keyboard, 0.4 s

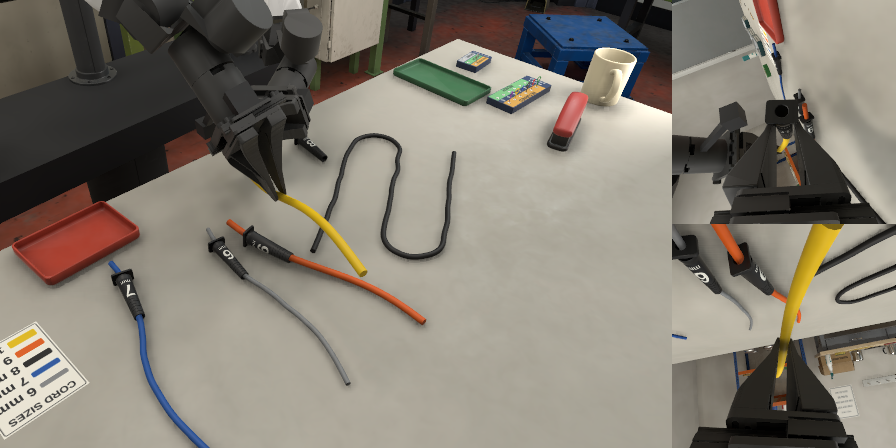R -49 402 536, 59 65 -48, 76 -25 60, 9. L -129 430 678, -28 27 -92, 29 94 19, 18. Camera 497, 4 64 76, 100 -6 0

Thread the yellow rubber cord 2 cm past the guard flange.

R> a3 f1 w5 x9 L> x11
